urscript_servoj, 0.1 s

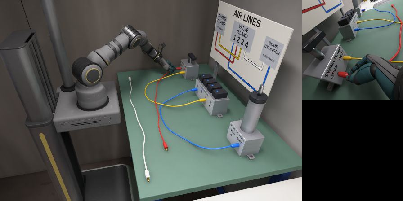R joints -29 64 31 71 91 -71 35, 563 313 45, 85 22 -47, -1 -90 -43, 0, tips 12 31 105, 14 46 106, 5 36 59. Torso joints 576. Base. Camera 154 -848 655, 17 80 -58, 98 -21 0
servoj([-0.5001, 1.1160, 0.5460, 1.2311, 1.5842, -1.2431, 0.6083])
rq_move(255)
set_thumb([0.012, 0.031, 0.105])
set_index([0.014, 0.046, 0.106])
set_middle([0.005, 0.036, 0.059])
set_torso([0.576])
set_base([0.000, 0.000, 0.0000])

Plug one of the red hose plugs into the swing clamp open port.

servoj([-0.4984, 1.1226, 0.5435, 1.2161, 1.5820, -1.2396, 0.5987])
rq_move(253)
set_thumb([0.013, 0.038, 0.103])
set_index([0.015, 0.038, 0.103])
set_middle([0.005, 0.037, 0.060])
set_base([0.000, 0.000, -0.0001])
